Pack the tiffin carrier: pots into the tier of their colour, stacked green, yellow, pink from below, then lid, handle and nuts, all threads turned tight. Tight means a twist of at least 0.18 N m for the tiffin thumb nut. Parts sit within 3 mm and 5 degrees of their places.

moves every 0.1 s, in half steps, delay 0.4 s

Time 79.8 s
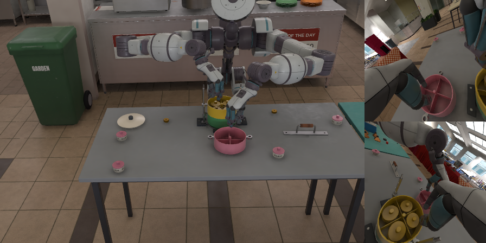C532 R534705640503600497557495418009t521537653i523580655m509553588e417667720 L553721598497600498574503567013t522466653i523418655m509446593e670682678

R395518470e466518551 L500512500
R394520476500498500500e468520549
R394522480500496502500e473522545
R393524484500496502500e475522545
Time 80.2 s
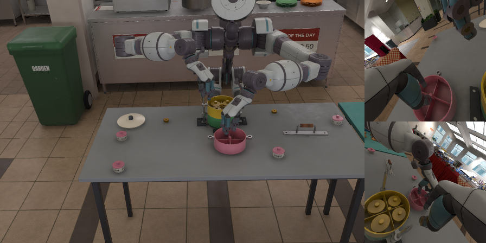C532 R520702632503600497559495419010t521536653i523580655m509554592e414668724 L549729597497600497574504567013t522466653i523418655m509446593e666687676

R393526486500496500500e477520544
R393524486500496500500e479516542
R393526486500496500500e484516534
R393526486500496500500e487516531
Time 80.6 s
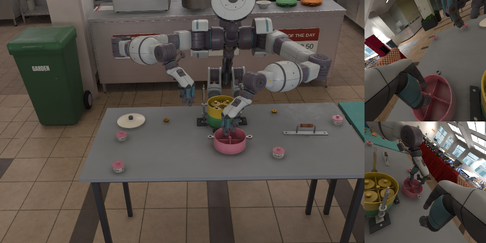C532 R496707627503600497561496421011t521536653i523580655m509555592e407672734 L549730597497600496574505567013t522466653i523418655m509446593e666688676

R393526488500496502500e489514525
R394528490500496502500e492512521
R394528490500496500500e492508519
R395526488500496500500
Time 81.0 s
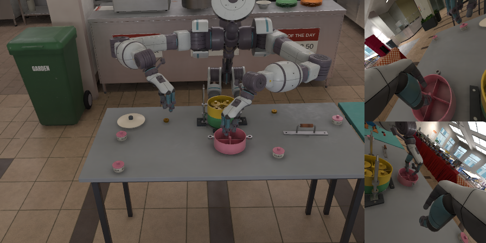C532 R473712624504600497564495423011t521536653i523580655m509555592e403676743 L549730597497600496574505567013t522466653i523418655m509446593e666688676

R395530488500496502500
R397532489500496502500 L500496498
R398538491
R405538489500498500500
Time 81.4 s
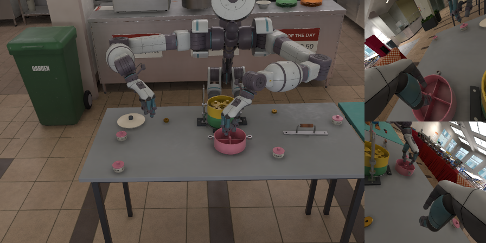C532 R450718621504600497566495425011t521536653i523580655m509555592e400679748 L549730597497600496574505567013t522466653i523418655m509446593e666688676

R422538491e503506490
R442540494500498502500e503502490
R468534496
R486526498
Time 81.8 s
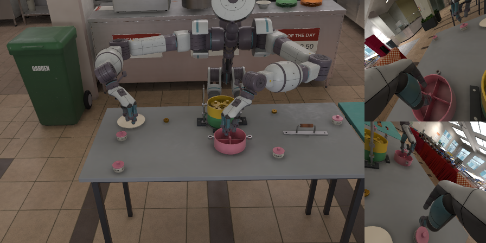C532 R427725619504600497568495427011t521536653i523580655m509555592e400682749 L549730597497600496574505567013t522466653i523418655m509446593e666688676

R496514500
hold
hold
hold
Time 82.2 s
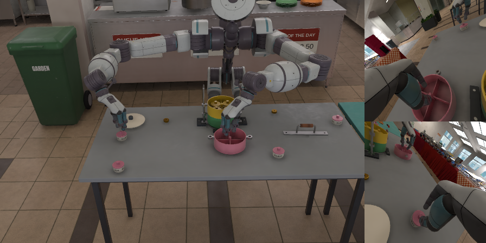C532 R417733617504600497569495428011t521536653i523580655m509555592e401684747 L549730597497600496574505567013t522466653i523418655m509446593e666688676

L500516500t500496500i500503500
L500530500t500494500i500504500e504510502
L500536500500498502500i500504500e506512503
L500530500t499495500i500504500
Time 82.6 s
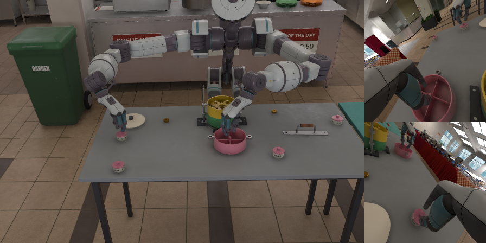C532 R416734617504600497569495428011t521536653i523580655m509555592e401684747 L549730597497600496574505567013t522466653i523418655m509446593e666688676

L502524502500500500500t500495500i501504500
L500512500t500495500i501504500
Lt500495500i500504500
L498502500t500500499i500504500
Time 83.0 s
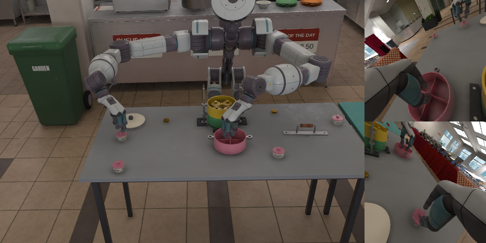C532 R416734617504600497569495428011t521536653i523580655m509555592e401684747 L549736597496600496574505568006t522460653i523422655m509446593e666690676

Lt500498499i500501500
L500502500t501494498i501504498m500500498
Lt501489497i501508497m500501496
Lt501488497i501509497
Lt501490497m500500496
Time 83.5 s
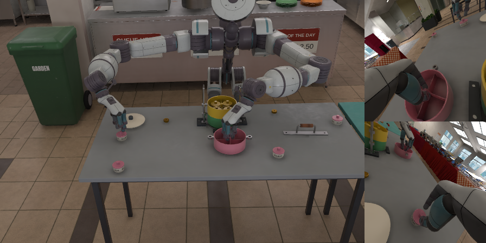C532 R416734617504600497569495428011t521536653i523580655m509555592e401684747 L549738597496600496574505567000t521456654i524426655m509446593e667691676

Lm500500496
Li502510497m500500496
Lm500500496
hold
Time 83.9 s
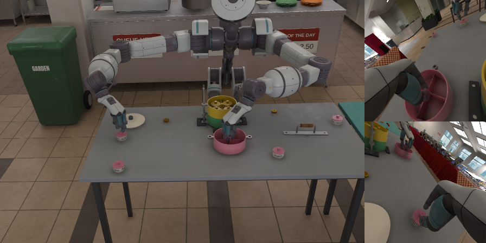C532 R416734617504600497569495428011t521536653i523580655m509555592e401684747 L549738597496600496574505567000t521454653i524427654m509447590e667692677

Lm500500496
L500498500
L500486500
L500470502m500499498
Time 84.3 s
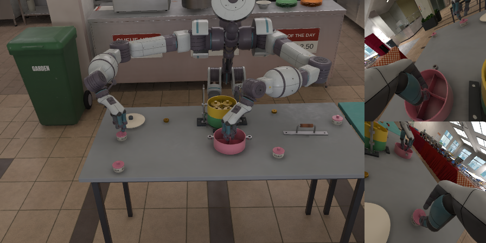C532 R416734617504600497569495428011t521536653i523580655m509555592e401684747 L549738597496600496574505567000t522454653i524427655m509447585e667692677

L500446504
L499424510e498460498
L496406522500498500500m500498499e502450500
L492400533e504446502
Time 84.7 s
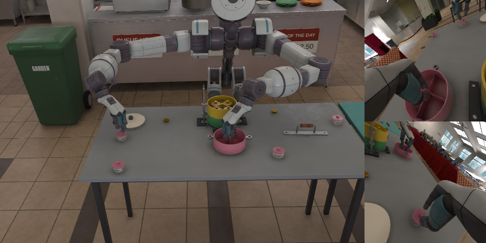C532 R416734617504600497569495428011t521536653i523580655m509555592e401684747 L549738597496600496574505567000t521454653i525427655m509447581e667691676

L491404547500496500500e508448505
L489410559500496500500e511452507
L489418567500496500500e507452507
L486422573500494500500e509452509
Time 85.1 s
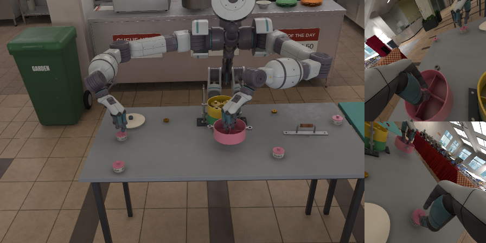C532 R416734617504600497569495428011t521536653i523580655m509555592e401684747 L548723599496600496573505568000t521454653i525427655m509445579e667684676

L487432585e507456509
L490444591502496498500e513462511
L494450594502496500500e511464511
L498456594502496500500e517466514
